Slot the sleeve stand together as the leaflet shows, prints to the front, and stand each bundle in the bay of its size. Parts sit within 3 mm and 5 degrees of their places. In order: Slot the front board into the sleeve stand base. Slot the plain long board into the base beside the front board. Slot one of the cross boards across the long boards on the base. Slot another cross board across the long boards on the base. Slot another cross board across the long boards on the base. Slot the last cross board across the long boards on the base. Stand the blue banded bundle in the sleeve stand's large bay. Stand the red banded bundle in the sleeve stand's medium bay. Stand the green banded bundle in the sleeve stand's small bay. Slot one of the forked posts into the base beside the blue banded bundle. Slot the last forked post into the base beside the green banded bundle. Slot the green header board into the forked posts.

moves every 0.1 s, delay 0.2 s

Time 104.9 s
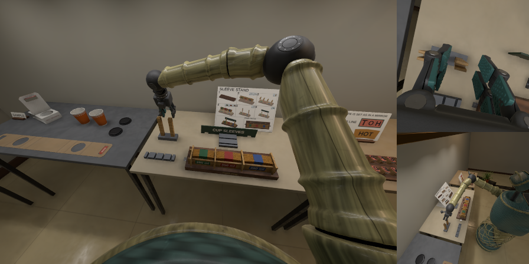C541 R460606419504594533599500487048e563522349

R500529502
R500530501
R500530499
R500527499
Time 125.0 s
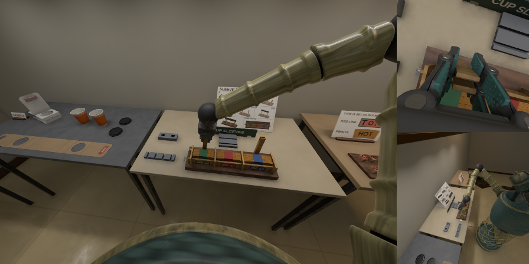C541 R515622384501592540599504487023e608503327

R498502504498499498500
R498504504498500499500
R499504503
R499505501
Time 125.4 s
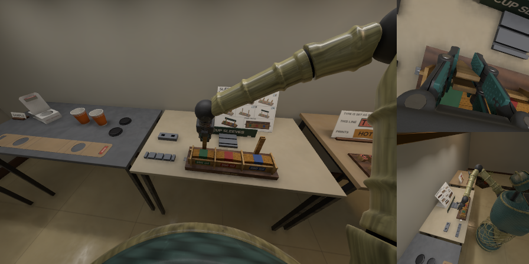C541 R514623386504593535599500488023e605503329

R499505500
R500505500501500500500
R500505501
R500505501
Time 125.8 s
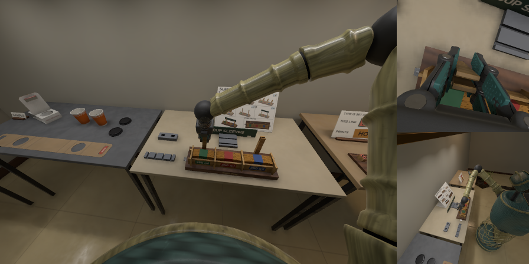C541 R513625386505594534599500487023e604505331

R500505500
hold
R500503500
hold
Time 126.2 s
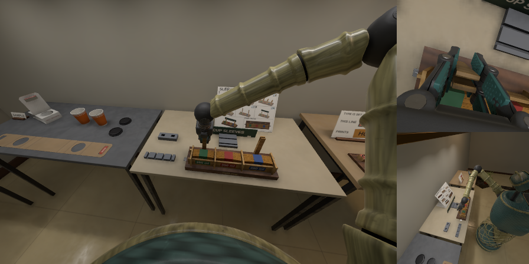C541 R513627386505594534599500487023e604506332

hold
R500500500
hold
hold
hold
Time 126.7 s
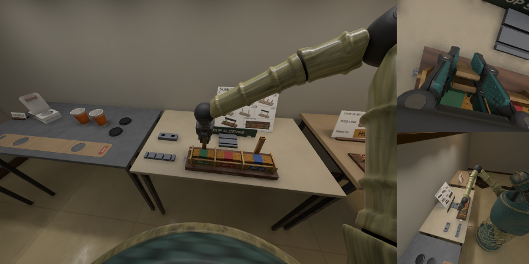C541 R513627386505594534599500487023e604505331

R500500500500500500517
hold
hold
hold
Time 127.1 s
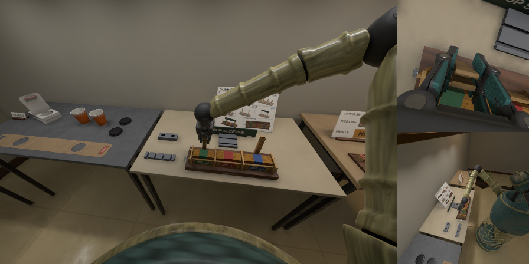C541 R513627386505594534599500487036e604505331

R499496500
R499487500
R500476500
R500469499
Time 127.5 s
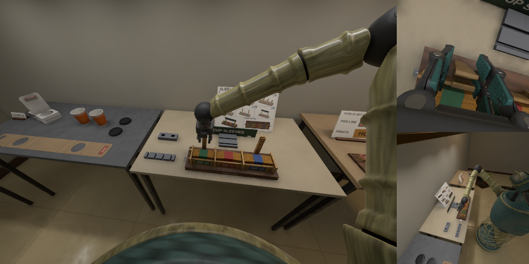C541 R513626386505594534599500487040e604505331

R500467500
R500467501
R500468501
R502470502500503500500
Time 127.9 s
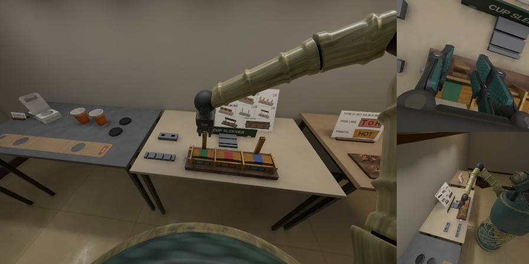C541 R513612386504594534599500487040e607500326

R505476504499506501500
R510489509498510502500
R514502514498514503492
R516510516498517504500
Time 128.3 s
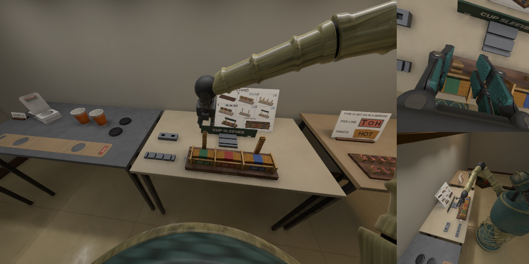C541 R515600388505594533598501481040e609495321

R517511517498518504500
R517512516497518504500
R517514516498518505500
R518515517498518505500
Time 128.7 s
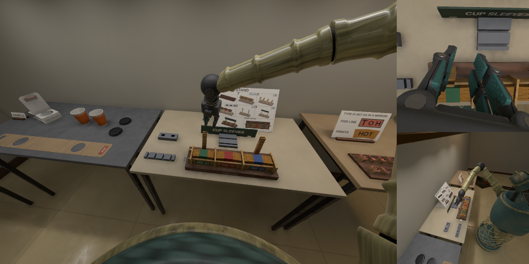C541 R522604395508596528590505457032e611498322

R518514517498518505500
R517514517499518505500
R517513517499518505500
R518513517499518505500
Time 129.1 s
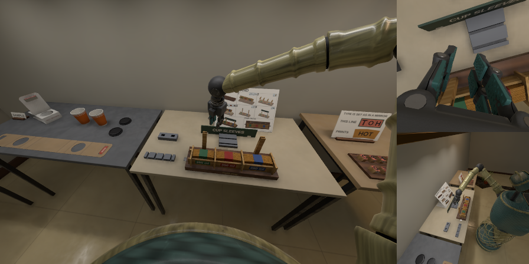C541 R530611402507597523574510434032e614503325

R518514516499519505500
R517514516500518505500
R517513517500518504500
R517514517498518504500
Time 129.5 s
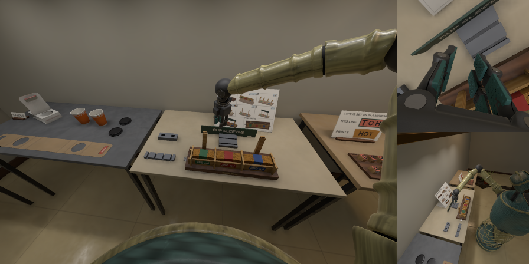C541 R538617410505598519552514416032e616508327

R517514517497518504500
R517513516496518503500
R517513515495518503500
R516513515494518502500
